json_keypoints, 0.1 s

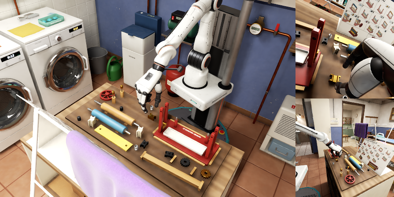R 552 108 86, 0 15 -99, 100 -2 0, 29, tips 21 32 177, 22 102 178, 9 62 105, -14 57 94, -31 56 84. Base. Camera 1182 786 909, -51 -57 -64, -76 65 2
{"arm": {"points": [552.1, 90.6, 204.7, 527.9, 108.7, 86.0, 576.8, 107.7, 86.0], "thumb": [21.3, 31.7, 176.6], "index": [21.7, 101.8, 178.2], "middle": [9.0, 61.9, 104.9], "ring": [-14.3, 56.9, 94.0], "little": [-30.6, 55.7, 84.4]}, "base": [0.0, 0.0, 0.000]}

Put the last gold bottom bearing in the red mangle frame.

{"arm": {"points": [555.6, 87.6, 200.8, 529.0, 104.3, 82.5, 577.8, 109.8, 82.4], "thumb": [21.4, 31.8, 176.6], "index": [21.5, 101.7, 178.1], "middle": [8.9, 62.1, 105.2], "ring": [-14.5, 57.0, 93.4], "little": [-29.9, 56.0, 83.9]}, "base": [0.0, -0.1, 0.000]}
